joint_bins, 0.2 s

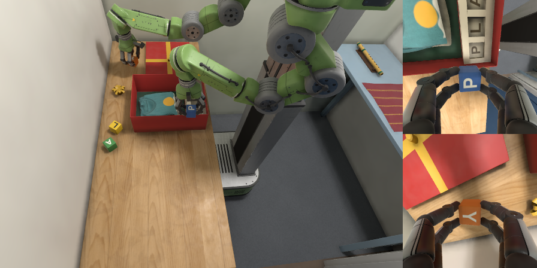R joints 6 17 29 54 126 127 60, 567 -290 84, -6 -15 -99, 38 91 -16, 35, tips 18 -24 146, 18 27 146, -18 26 146, -18 -25 146. L joints -20 -55 83 82 106 165 121, 304 112 165, -14 2 -99, -99 7 14, 35, tips 18 24 146, 18 -26 146, -18 -26 146, -18 25 146. Torso joints 783. Base. Camera 398 689 894, -14 -52 -84, -99 11 10

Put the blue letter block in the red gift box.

128 128 128 129 123 137 146 41 128 128 128 128 128 128 128 128 128 128 128 128 113 127 123 135 132 128 149 41 128 128 128 128 128 128 128 128 128 128 128 128 128 128 128 128
